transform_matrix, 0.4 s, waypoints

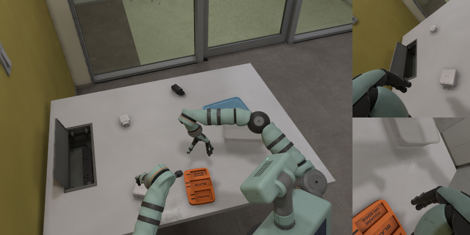R 575 -108 161, -4 41 -91, -55 -77 -33, 81, tips 13 -10 103, 18 89 104, 3 90 105. L 511 231 301, 0 0 -100, -100 0 0, 81, tips 13 10 103, 18 -89 104, 3 -90 105. Base. Camera -70 602 1316, 53 -48 -69, -71 -70 -5
right matrix: 0.837 -0.545 -0.037 0.575 -0.485 -0.772 0.412 -0.108 -0.253 -0.327 -0.910 0.161; gripper: 0.081; thumb: 0.013 -0.010 0.103; index: 0.018 0.089 0.104; middle: 0.003 0.090 0.105
left matrix: 0.001 -1.000 -0.002 0.511 -1.000 -0.001 -0.001 0.231 0.001 0.002 -1.000 0.301; gripper: 0.081; thumb: 0.013 0.010 0.103; index: 0.018 -0.089 0.104; middle: 0.003 -0.090 0.105
base: 0.000 0.000 0.000

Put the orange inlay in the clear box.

right matrix: 0.520 -0.853 0.037 0.565 -0.793 -0.467 0.391 -0.093 -0.316 -0.233 -0.920 0.133
left matrix: 0.001 -1.000 -0.002 0.511 -1.000 -0.001 0.000 0.231 0.000 0.002 -1.000 0.301
